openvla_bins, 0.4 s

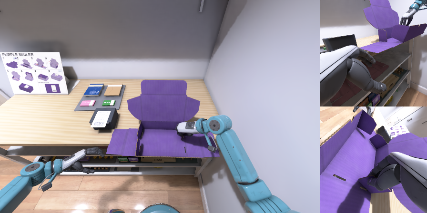R 116 146 619, 0 49 87, -95 -27 15, 0, tips 14 40 123, 21 51 124, 5 52 125. L -319 285 597, 67 54 52, -39 84 -37, 65, tips 15 -7 125, 21 -87 125, 4 -87 125. Base. Head 0 46. Camera 1398, 0 -70 -72

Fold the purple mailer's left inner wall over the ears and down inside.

128 128 128 128 128 128 0 128 128 128 128 128 128 128 128 128 147 129 131 129 128 128 174 128 128 128 128 128 128 128 128 128 128 128 128 128 128
